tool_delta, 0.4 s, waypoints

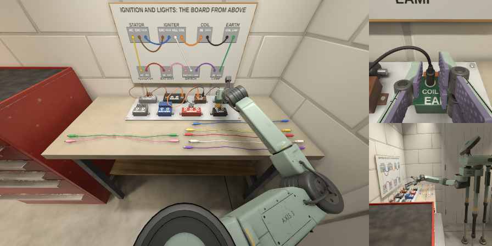R 212 370 662, 1 44 90, 100 0 -1, 20. Base. Head 0 43. Camera 441, 0 68 73, 100 0 0

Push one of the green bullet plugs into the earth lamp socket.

R513492446500493490501 B500500500
